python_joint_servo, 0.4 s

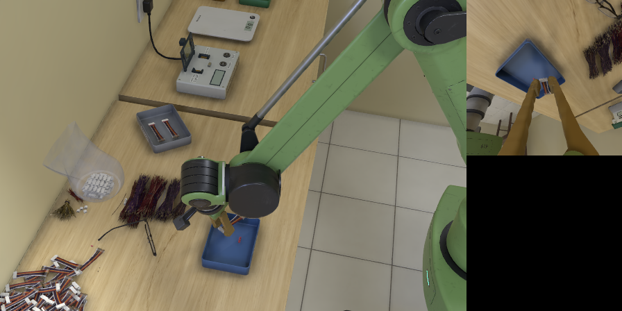R joints -13 33 148 -21 100 -50, 619 40 71, -10 -39 -92, 89 -45 10, 17. Torso joints 189. Camera 427 957 1189, 14 -71 -69, -97 -22 3
arm.servo_j([-0.228, 0.576, 2.586, -0.373, 1.743, -0.879])
arm.gripper.move(0.017)
torso.move(0.189)

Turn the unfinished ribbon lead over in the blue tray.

arm.servo_j([-0.172, 0.556, 2.569, -0.276, 1.724, -0.620])
arm.gripper.move(0.012)
